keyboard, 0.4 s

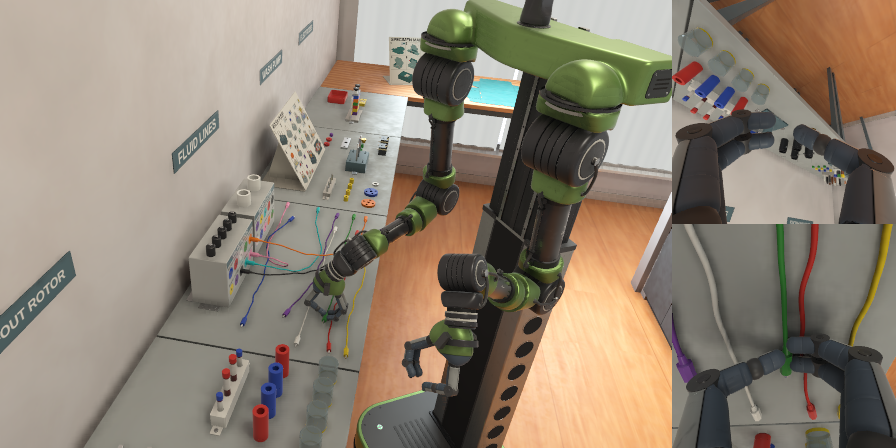R 38 1044 1162, -4 99 -12, 99 2 -17, 2, tips 0 -8 126, 12 11 129, -12 12 131. L 214 807 724, -46 88 -12, 51 15 -84, 17, tips 0 18 129, 12 -16 130, -12 -16 130. Base. Camera 1895, 4 53 85, 100 -7 0

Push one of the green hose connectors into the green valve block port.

R> a22 r49 w19 e9 l1 x2
